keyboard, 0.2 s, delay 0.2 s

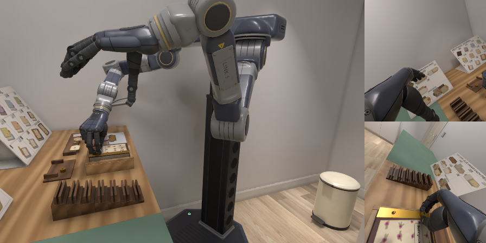R -293 291 681, -1 99 -11, -11 -11 -99, 8, tips 10 36 123, 24 56 124, 7 61 125, -10 43 56, -22 42 51. L -152 33 404, -46 87 17, 88 44 16, 96, tips 15 12 123, 21 -106 124, 4 -106 125, -13 -107 122, -28 -104 102. Base. Camera 371, 0 25 97, 100 -2 0

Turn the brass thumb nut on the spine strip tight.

R> z5 thumb -2 -6 1 index 0 4 0 middle 0 5 1 ring 0 -1 0
